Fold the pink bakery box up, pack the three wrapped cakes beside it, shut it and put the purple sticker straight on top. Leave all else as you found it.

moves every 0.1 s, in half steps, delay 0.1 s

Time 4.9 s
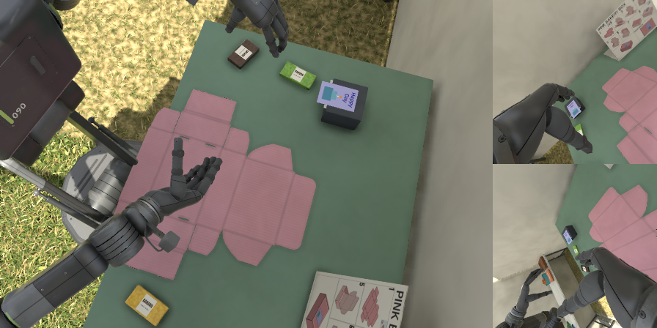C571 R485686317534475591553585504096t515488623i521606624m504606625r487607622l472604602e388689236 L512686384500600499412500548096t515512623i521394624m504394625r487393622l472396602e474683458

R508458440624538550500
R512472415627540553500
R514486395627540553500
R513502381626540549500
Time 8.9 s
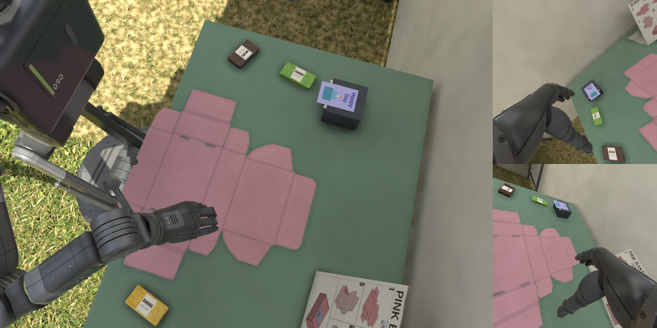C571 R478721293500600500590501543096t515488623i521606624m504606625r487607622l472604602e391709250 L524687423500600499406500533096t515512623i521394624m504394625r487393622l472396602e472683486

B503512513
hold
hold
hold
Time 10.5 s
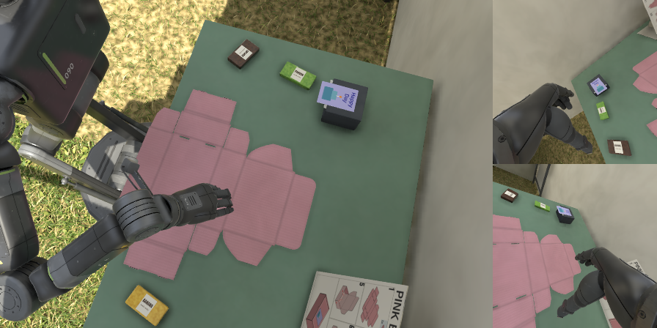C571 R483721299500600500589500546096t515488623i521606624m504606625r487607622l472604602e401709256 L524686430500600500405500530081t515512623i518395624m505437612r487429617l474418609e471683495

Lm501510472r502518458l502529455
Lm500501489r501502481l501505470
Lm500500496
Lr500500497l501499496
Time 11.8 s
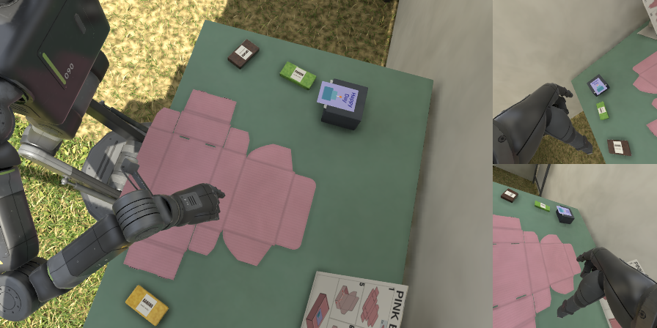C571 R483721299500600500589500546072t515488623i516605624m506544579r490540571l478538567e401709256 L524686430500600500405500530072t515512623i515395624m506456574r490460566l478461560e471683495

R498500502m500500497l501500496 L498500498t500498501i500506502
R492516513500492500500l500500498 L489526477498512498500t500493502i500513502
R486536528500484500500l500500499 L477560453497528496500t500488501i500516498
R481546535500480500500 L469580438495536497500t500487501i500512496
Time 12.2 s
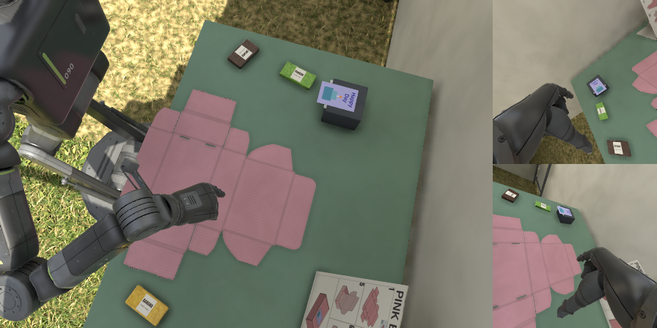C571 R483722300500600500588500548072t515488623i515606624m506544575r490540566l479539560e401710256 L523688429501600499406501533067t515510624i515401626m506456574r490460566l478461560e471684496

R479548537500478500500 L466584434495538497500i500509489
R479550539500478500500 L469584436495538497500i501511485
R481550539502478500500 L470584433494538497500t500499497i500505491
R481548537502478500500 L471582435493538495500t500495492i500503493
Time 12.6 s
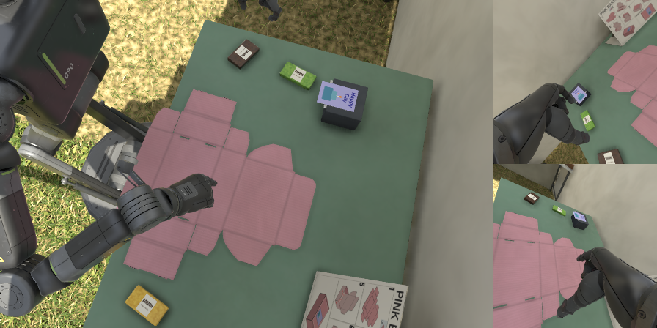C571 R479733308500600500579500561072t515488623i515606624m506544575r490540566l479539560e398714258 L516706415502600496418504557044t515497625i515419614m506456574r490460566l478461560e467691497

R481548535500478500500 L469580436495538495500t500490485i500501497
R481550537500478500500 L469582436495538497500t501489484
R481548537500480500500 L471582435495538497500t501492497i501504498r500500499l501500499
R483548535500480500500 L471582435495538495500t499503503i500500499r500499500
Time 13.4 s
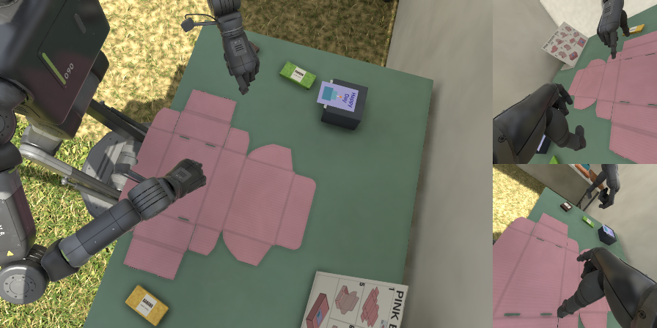C571 R471755323500600500558500582072t515488623i515606624m506544575r490540566l479539560e394723264 L504743387503599487463514592028t516484610i516424607m506456574r490459566l479461559e465712486

R495560509500494500500 L471578437495536495500
R499562504 L480554456497526496500m500500502r500500502l500500502
R498564502 L492520483
R498564500
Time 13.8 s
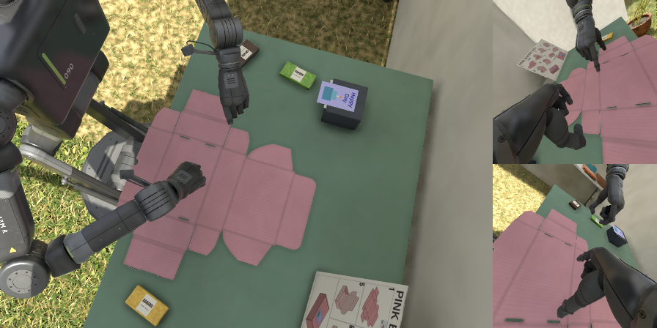C571 R470768326500600500554500584072t515488623i515606624m506544575r490540566l479539560e392727267 L498758374502599483486517598028t516483607i516423607m506456574r490460566l479461560e466721477

R498562500
R500554502 L500498502
R500546500
R500532498
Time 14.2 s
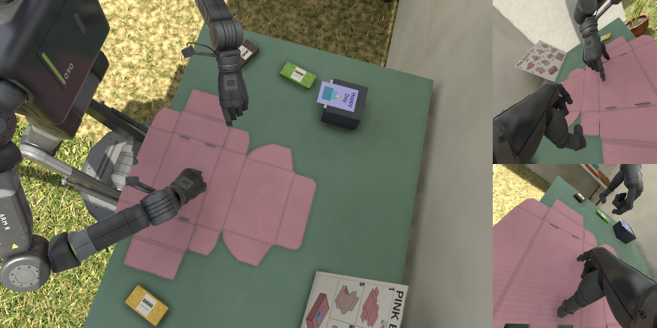C571 R470782326499600500554500584072t515488623i515606624m506544575r490540566l479539560e390730270 L498759374502599483487517598029t516484607i516423607m506456574r490460566l479461560e466721477

R500522500
R500514502
R498508500
hold
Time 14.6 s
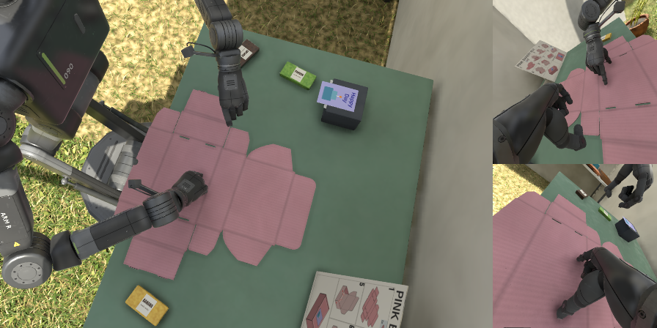C571 R470786326500600500554500584073t515486622i515605624m506544575r490540566l479539560e390731272 L498759374503599483487517598029t516484607i516423607m506456574r490460566l479461560e466721477

Rt500502501
Rt500503501
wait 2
Rt500503501i500501500 L502498500
Rt500504501
hold
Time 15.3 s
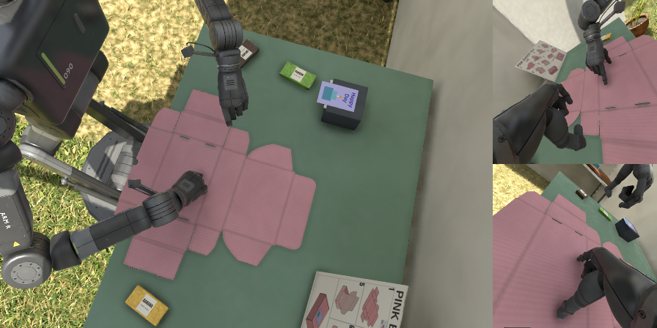C571 R470786326500600500554500584073t515486623i515605624m506544575r490540566l479539560e390731272 L498759374503599483487517598029t516484607i516423607m506456574r490460566l479461560e466721477

hold
R498510500
R502514500t500505502 L506502499
R516514502 L528516498
R536512501 L552530497
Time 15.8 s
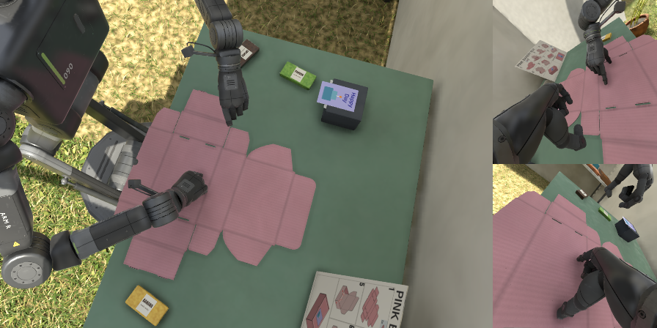C571 R470786326500600501554499584074t515486622i515605624m506544575r490540566l479539560e390731272 L498759374503599483487517598029t516484607i516423607m506456574r490460566l479461560e466721477

R557514500t499507502i499503499 L570538496
R569514500 L580540497
R575514502t497508502i498502499 L586540496498500500500
R575512502t496509502 L587538498
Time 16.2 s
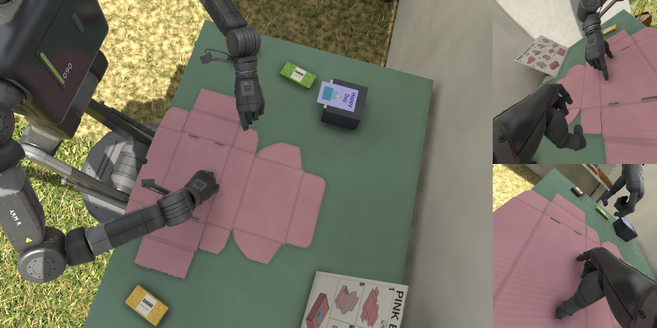C571 R480787327500600501554499584075t518485622i516607623m506544575r490540566l479539560e399733275 L511766374502599483487517598029t516484607i516423607m506456574r490460566l479461560e470722471

R573512502 L585538498
R571512502t495510503i498498501 L582538496
R561512502t495510503i498497501 L574538496
R549512501t495511503 L562536497
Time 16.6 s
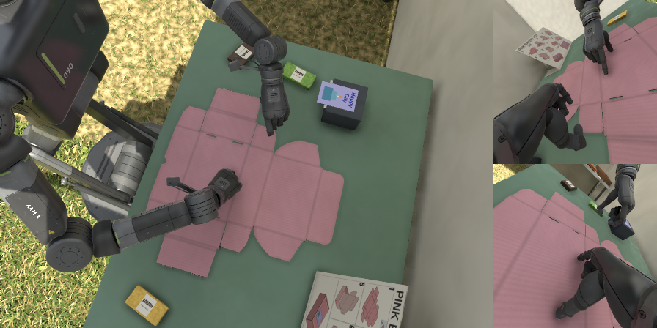C571 R496787327499600500554500584076t517485622i516608623m506544575r490540566l479539560e413733281 L529774373502598482487518598029t516484607i516423607m506456574r490460566l479461560e475724461

R528512498t495511503i498497501 L536522497
L512508498
Rt496511503
Ri499496501
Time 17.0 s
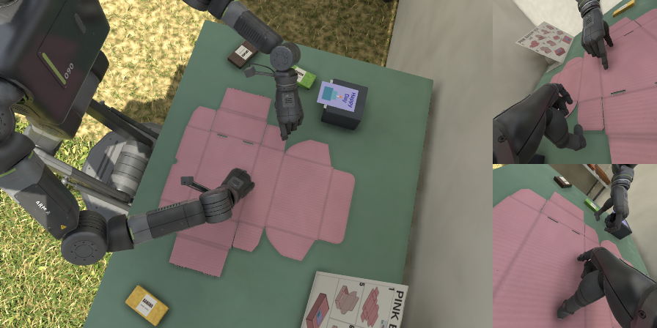C571 R502786328500600500554500584074t515487623i515607623m506544575r490540566l479539560e419732284 L538780373502598482487518598029t516484607i516423607m506456574r490460566l479461560e478724453

hold
Rt498511503
Ri500495502 L502512502
L505534507500498500500
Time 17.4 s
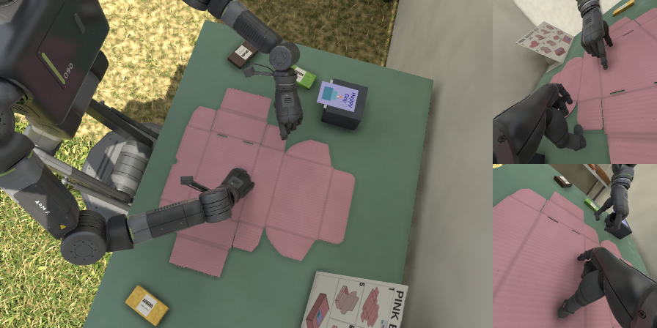C571 R502787328500600500554500584074t514487623i514608623m506544575r490540566l479539560e419732284 L538780373502598482487518598029t516484607i516423607m506456574r490460566l479461560e478724453

Ri500494502 L503546510500496500500
Ri500494502 L503542504
Ri500494502 L502528498
Rt499511503i500493502 L499516494
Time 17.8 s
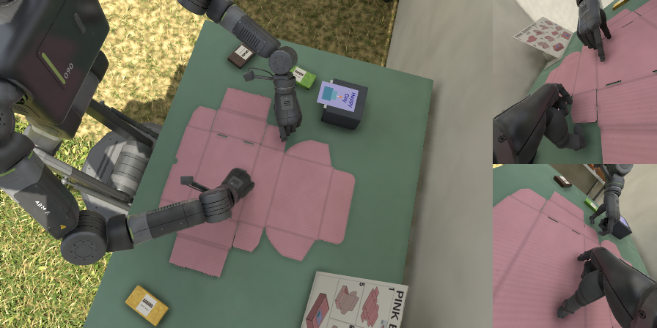C571 R502786328500600500554500584073t514487623i515607623m506544575r490540566l479539560e419732284 L538788374503598483485518597029t516484607i516423607m506456574r490460566l479461560e477727451

L497506490
L496504486
Rt499512503i500492503 L496504484
L496502486
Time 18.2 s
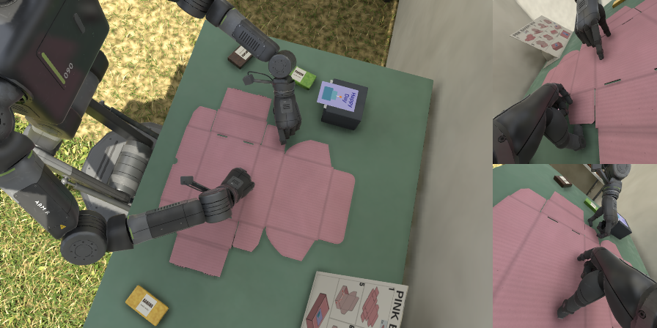C571 R502786328500600500554500584073t515487623i515607623m506544575r490540566l479539560e419732284 L538789373503598483485518597029t515484607i516423607m506456574r490460566l479461560e476727449

L494498489492500503500
L497490490481500507500
Ri500492502 L497480490477500507500t503498499
L496472488482500504500
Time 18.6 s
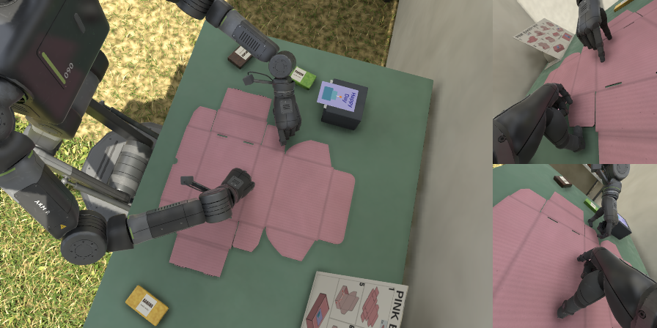C571 R503786328500600500554500584073t515487623i515606624m506544575r490540566l479539560e419732284 L538789372501597477485522596031t514485607i516423607m506456574r490460566l479461560e476728449

L494466485
Rt500511503i501494502 L491462477t504498499
L490460469t504498499
Rt501511503i501495501 L487462463504500499500
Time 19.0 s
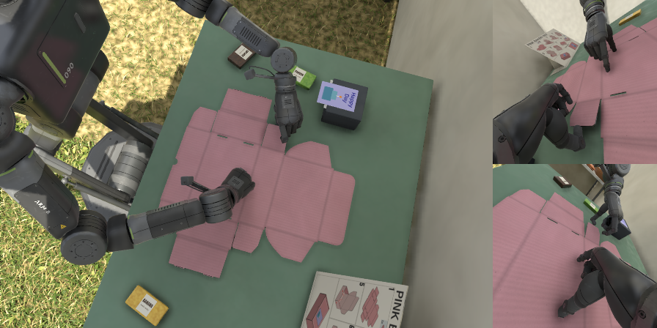C571 R503786328501600500554499584070t514489623i515604624m506544575r490540566l479539560e419732284 L537782370500596470484529594030t514484607i516423607m506456574r490460566l479461560e475728450

L484468458510500499500t504498499e516484500
Rt501510503 L483476452512500498500
Rt502510503i502494502 L481484448512500498500
Ri502492503 L480494446512500496500
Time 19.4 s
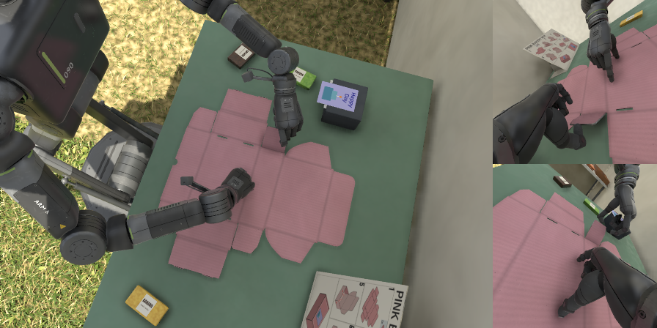C571 R503786328501600500554499584070t514489623i515604624m506544575r490540566l479539560e419732284 L536774364501597476485524596027t516482606i516423607m506456574r490460566l479461560e479724450

Rt502509503i502490503 L480502446512500498500t502502501
Ri501489503 L483512450512500500500
Ri501489503 L483520454512500502500t501504501
Rt502508502i501488503 L486528462512500502500t501505501
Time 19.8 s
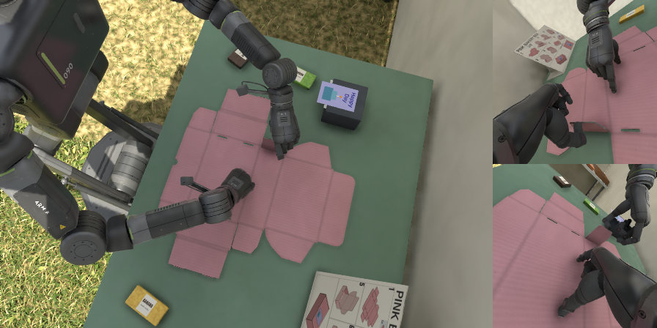C571 R503786328501600500554499584069t514489623i515603624m506544575r490540566l479539560e419732284 L533771353502599484485516598025t518479605i516423607m506456574r490460566l479461560e482723444

Rt503508502 L490524461508500501500t500504501
R494516499 L490526461t499502500
L493528463t498501500
L491532467
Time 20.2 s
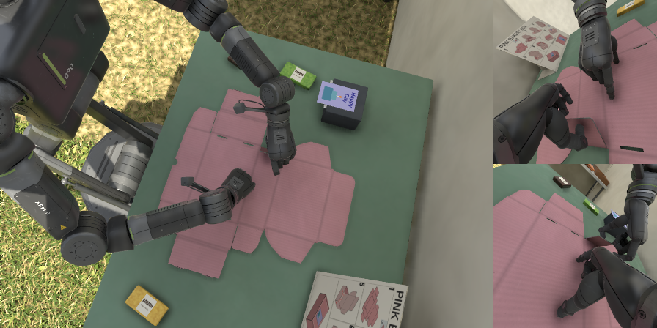C571 R503786328501600501554499584070t515488623i516602625m506544575r490540566l479539560e419732284 L530778345501600491485509599031t518485607i516423607m506456574r490460566l479461560e483723435

L492532471
L493532479t499500500
L496530486
Rt502509503 L497526490t499499500
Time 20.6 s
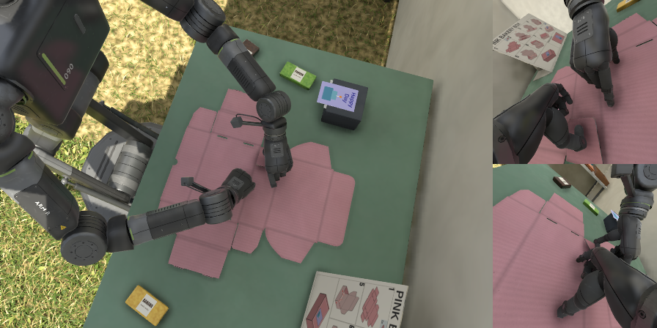C571 R503786328501600501554499584070t515488623i516602625m506544575r490540566l479539560e419732284 L529785339501600491485509599030t516485607i516423607m506456574r490460566l479461560e481725427

L500504500496498501500
L501472510486500504500
L507448523477500507500
L512440539471500508500
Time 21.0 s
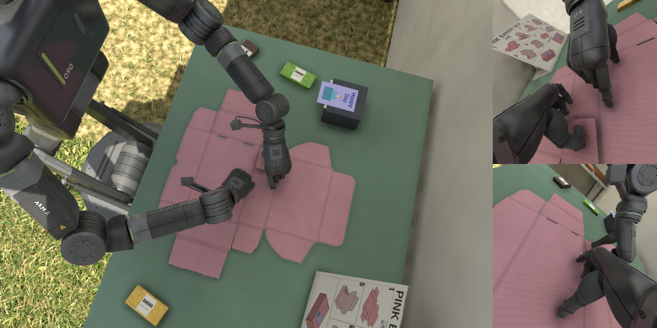C571 R503786328501600501554499584070t515488623i515602625m506544575r490540566l479539560e419733284 L528785339500599487485513598030t515484607i516423607m506456574r490460566l479461560e480726428

L513450547471500508500
L513464549475500508500
L512476545481500507500
L511486537488500504500e498498529
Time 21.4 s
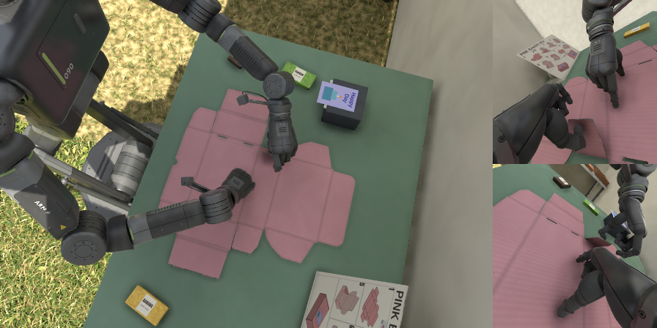C571 R503786328501600501554499584070t515488623i515602625m506544575r490540566l479539560e419732284 L531774347495594468483531594030t515484607i516423607m506456574r490460566l479461560e478728439

L508494529494500503500
L507496521
L504498516
L504498512
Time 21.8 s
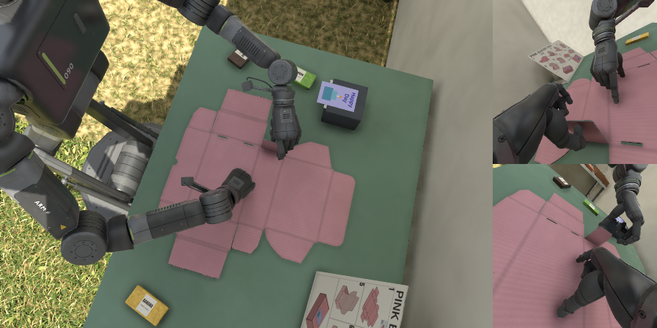C571 R503786328501600501554499584070t515488623i515602625m506544575r490540566l479539560e419732284 L533773353493592462483536592030t515484607i516423607m506456574r490460566l479461560e477727444

L503494510
L503486510504500497500
L503474508510500497500
L501462506518500496500
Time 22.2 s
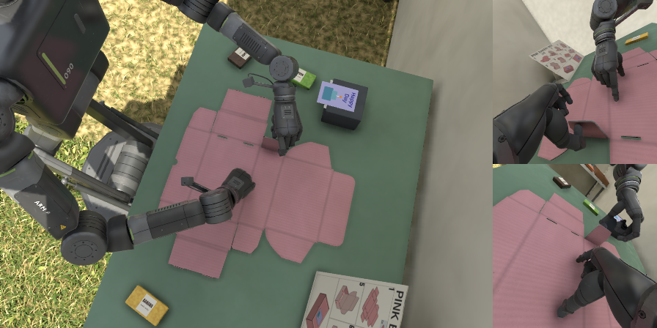C571 R503786328501600501554499584070t515488623i515602625m506544575r490540566l479539560e419732284 L534771356493593463483535592030t515484607i516423607m506456574r490460566l479461560e478727446

Rt503509503 L479464507522494495500
L439478509518482497500
L407492511512474500500
L395494513508470501500
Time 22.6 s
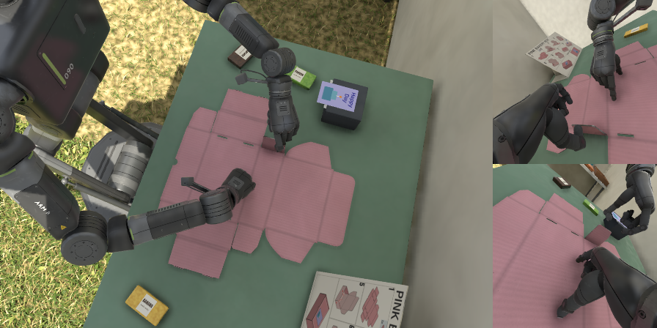C571 R503786328501600501554499584070t515488623i516602625m506544575r490540566l479539560e419732284 L529765358498597476478523595030t515484607i516423607m506456574r490460566l479461560e479723453

L397496513508470503500
L399500512508470503500
L401506512508468501500
L403510512510468501500
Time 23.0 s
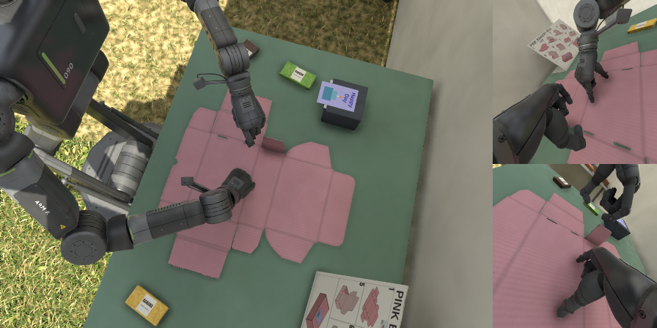C571 R503786328501600501554499584070t515488623i515602625m506544575r490540566l479539560e419732284 L506765361501598482458517589030t515484607i516423607m506456574r490460566l479461560e468729464

L403514512510468501500
Rt502509502 L403516514510468501500
L405518513510468501500
L409520513510470501500
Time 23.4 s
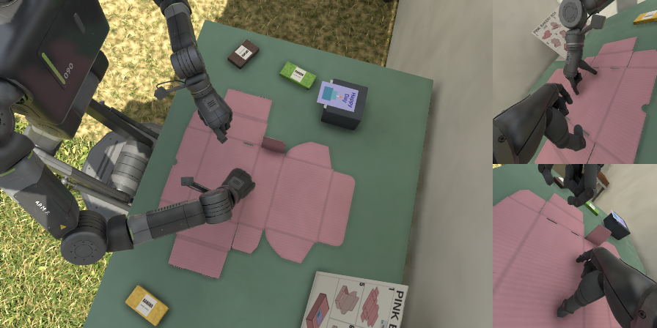C571 R503786328501600501554499584070t515488623i515602625m506544575r490540566l479539560e419732284 L485768364505599489438511577030t515484607i516423607m506456574r490460566l479461560e452739464

Ri500489502 L420538507508476501500
L439562500504488501500
Rt503509503 L463560497502496502500
L486534498
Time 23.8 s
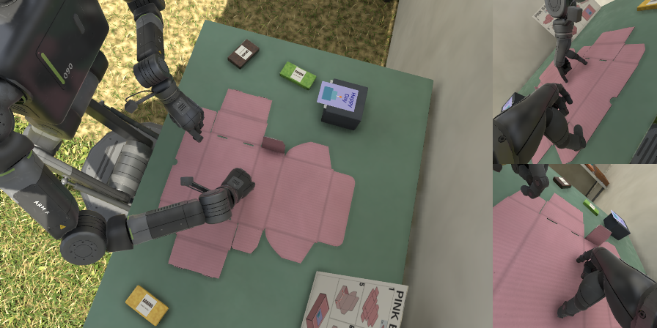C571 R503786328501600501554499584070t514488623i515602625m506544575r490540566l479539560e419732284 L468776366505600495425507566030t515484607i516423607m506456574r490460566l479461560e435745462

L500508498
Ri502490503
Rt504509503
hold
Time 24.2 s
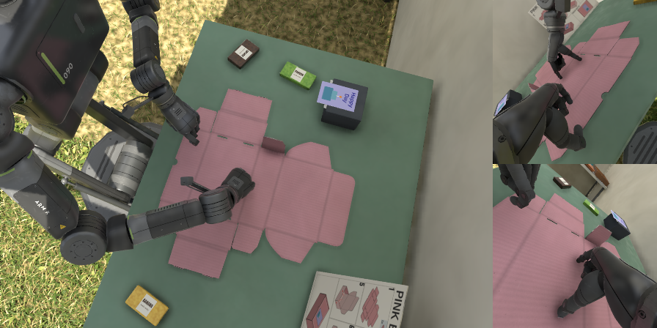C571 R503786328501600501554499584070t515488623i515601625m506544575r490540566l479539560e419732284 L466780366505600495425507566030t515484607i516423607m506456574r490460566l479461560e433746462

hold
R494518499t503508502 L503522494
R494522499i501491502 L503544490502500500500
Rt503508502 L503548492
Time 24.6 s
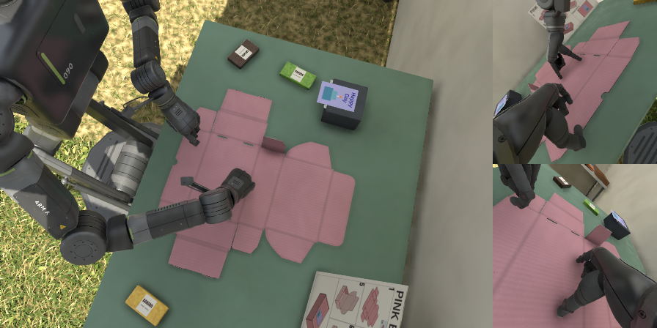C571 R503786328501600501554499584069t515489623i515601625m506544575r490540566l479539560e419732284 L466782366505600495425507566030t515484607i516423607m506456574r490460566l479461560e433746461

Ri501492501 L503538495
L506522499
Ri501492502 L510512499
L514502496
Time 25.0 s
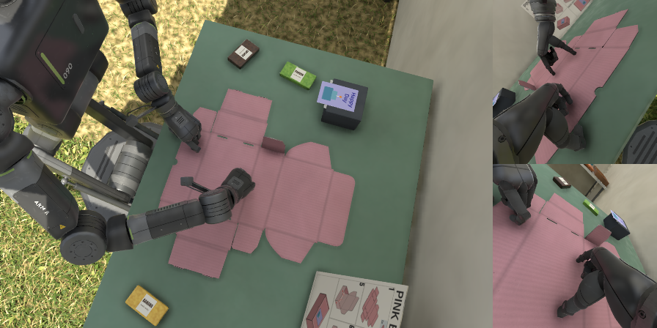C571 R503786328501600501554498584070t515488623i515602625m506544575r490540566l479539560e419732284 L466790364505600496425506566030t515484607i516423607m506456574r490460566l479461560e431746460

Ri501490503 L518502496t501500500
L518502496
Rt503508502 L516500498
Ri501490502 L514498496t500498499
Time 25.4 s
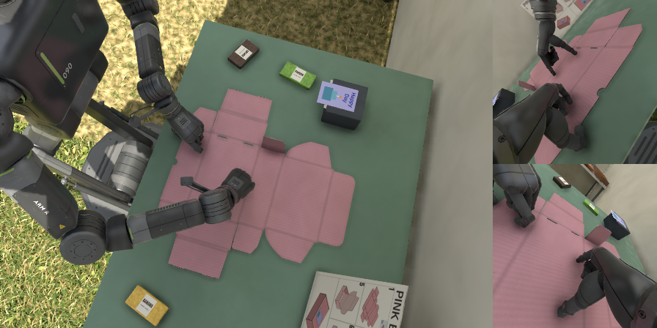C571 R503786328501600501554499584070t515488623i515601625m506544575r490540566l479539560e419732284 L468790364505600496425506566031t517485607i516423607m506456574r490460566l479461560e433747459

L512494496498500498500t499497499
Rt504508503i501491502 L512490496
L512486496t498496498
L511484494500500498500t497495497
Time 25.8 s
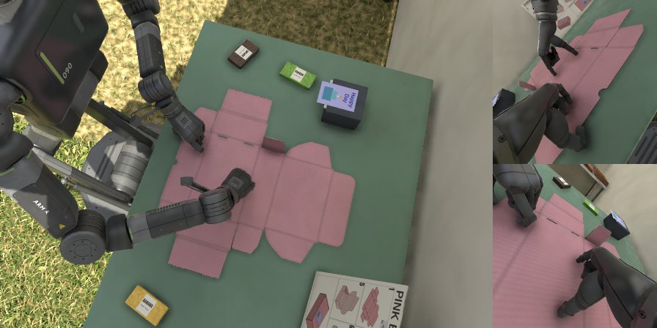C571 R503786328502600501554498584070t515487623i515601625m506544575r490540566l479539560e419732284 L469789364505600496425506566032t518486608i516423607m506456574r490460566l479461560e433746460

Ri502491502 L511482494t497495497
Rt504508502 L511480494t497495497
Ri503490502 L513478494
L515474494t499498498
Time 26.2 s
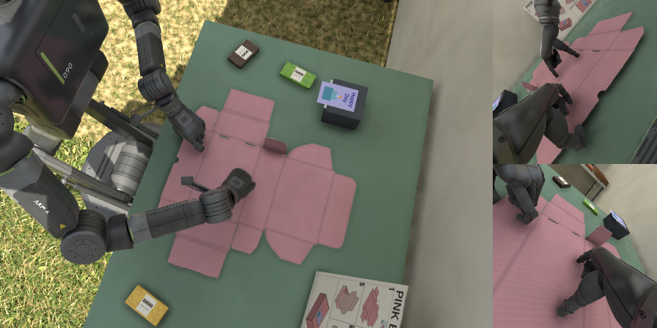C571 R503786328502600501554499584069t515488623i514601625m506544575r490540566l479539560e419732284 L470787364506600496425507566028t516483607i516423607m506456574r490460566l479461560e434746459

Ri503490503 L514472496t501502501
L520468495498500498500t502503501e523498495
Rt502507502 L525466492t501503501e529496492
Rt502506501i503490502 L533466489
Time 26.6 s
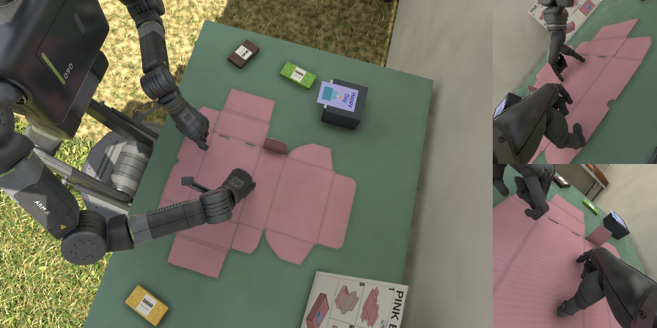C571 R504786328501600501554499584069t516488623i515601625m506544575r490540566l479539560e419733284 L473781362506600495425508566027t516482606i516423607m506456574r490460566l479461560e437746458

Rt502505501 L538468486
Ri503491502 L545474488
Rt502505501i504491502 L549482487500500498500
Ri504490503 L551490487
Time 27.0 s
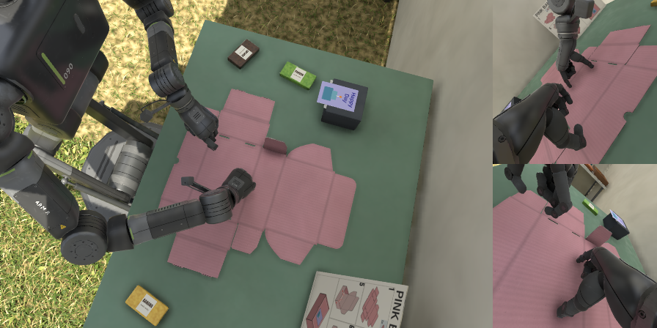C571 R504786328502600501554498584070t516488623i515601625m506544575r490540566l479539560e419733284 L481774360507600495425509566029t516483607i516423607m506456574r490460566l479461560e444745454

L548498485498500498500
R490522499t501504500 L544506486
Ri503490502 L541512488
L537518489500500502500
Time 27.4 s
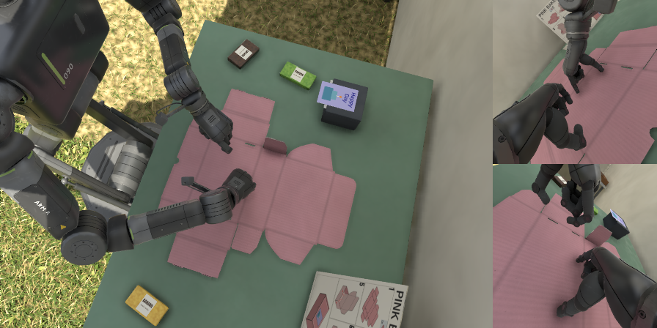C571 R504786328501600501554499584070t516488623i516602625m506544575r490540566l479539560e419732284 L491774357508599494425510566029t516483607i516423607m506456574r490460566l479461560e449744451

Rt503504501 L531524488
Rt502504501 L525522488502500502500
Rt501505501 L519516493
Ri502490503 L514510496
